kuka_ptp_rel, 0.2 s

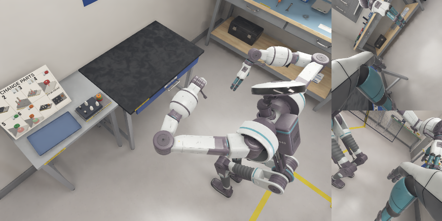R joints 124 99 -91 133 120 -68 -62, 426 -352 845, 1 0 -100, 0 100 0, 119, tips 22 -14 152, 30 130 153, 6 130 154. L joints 119 44 -79 126 76 -58 -12, 626 -28 888, 35 0 -94, -1 100 -1, 119, tips 21 14 152, 30 -130 153, 6 -130 155. Torso joints 279. Base. Camera 185 928 2158, 31 -44 -84, -75 -66 7

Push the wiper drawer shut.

END
